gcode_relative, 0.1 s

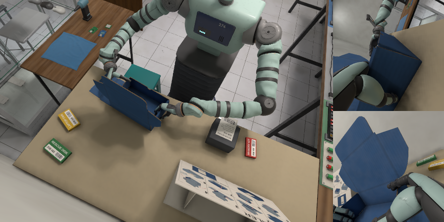R 500 -259 75, 7 98 -19, 99 -6 8, 80, tips 16 -6 104, 18 84 106, 6 88 105. L 525 -41 22, 40 -26 -88, 3 96 -27, 5, tips 9 -29 105, 19 -47 107, 3 -48 107. Base. Camera 929 127 905, -45 -15 -88, -47 88 9

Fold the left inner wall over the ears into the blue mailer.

T1 G91 G1 X0.0 Y0.0 Z0.0 A0.0 B0.0 C0.0 S80.0
T2 G91 G1 X0.0 Y0.0 Z0.0 A0.0 B0.0 C0.0 S0.3
